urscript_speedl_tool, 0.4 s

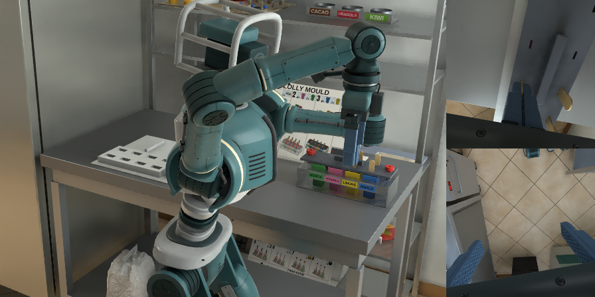R 260 438 1136, 0 100 0, 33 0 94, 110. L 456 796 1958, 0 100 0, 49 0 87, 1. Base. Camera 930, 1 36 93, 100 -2 0

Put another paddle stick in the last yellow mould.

speedl(in_tool([0.000, 0.000, 0.000, 0.00, 0.00, 0.00]), a=5) # right
rq_move(0) # right
speedl(in_tool([0.000, 0.000, 0.018, 0.00, 0.00, 0.00]), a=5) # left
rq_move(220) # left
set_base([0.000, 0.000, 0.000])
